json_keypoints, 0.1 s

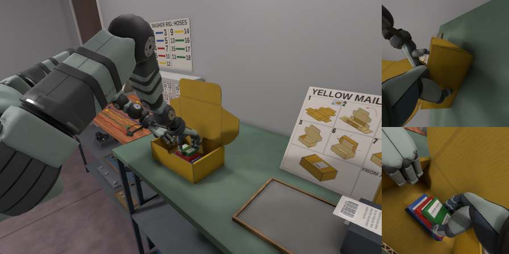R 539 -3 903, 0 0 -100, 100 5 0, 43, tips 13 10 104, 18 66 105, 3 66 105, -11 66 102. L 535 121 878, 43 -18 -88, -2 98 -21, 3, tips 10 -34 102, 17 -49 105, 3 -50 105, -11 -52 102. Base. Camera 109 -563 1317, 57 71 -41, 76 -65 -6
{"right": {"points": [538.5, -2.8, 1023.1, 507.3, -4.9, 903.1, 570.1, -1.7, 903.2], "thumb": [13.0, 10.5, 104.3], "index": [17.7, 65.9, 105.2], "middle": [3.1, 65.9, 105.3], "ring": [-10.6, 65.6, 102.2]}, "left": {"points": [483.0, 143.0, 983.7, 534.5, 132.2, 875.2, 534.9, 110.2, 880.0], "thumb": [10.4, -34.5, 102.3], "index": [17.5, -49.0, 104.6], "middle": [3.2, -50.3, 104.9], "ring": [-10.7, -52.0, 102.4]}, "base": [0.0, 0.0, 0.000]}

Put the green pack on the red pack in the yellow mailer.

{"right": {"points": [540.5, -2.4, 1021.4, 505.6, -4.8, 901.5, 575.1, -1.3, 901.3], "thumb": [13.0, 6.5, 104.3], "index": [17.8, 71.5, 105.1], "middle": [3.1, 71.6, 105.3], "ring": [-10.6, 71.3, 102.2]}, "left": {"points": [483.4, 144.6, 966.0, 533.5, 134.2, 857.0, 534.0, 114.6, 860.9], "thumb": [18.8, -70.4, 77.4], "index": [16.8, -25.5, 92.2], "middle": [4.2, -36.9, 98.8], "ring": [-9.9, -45.0, 100.1]}}
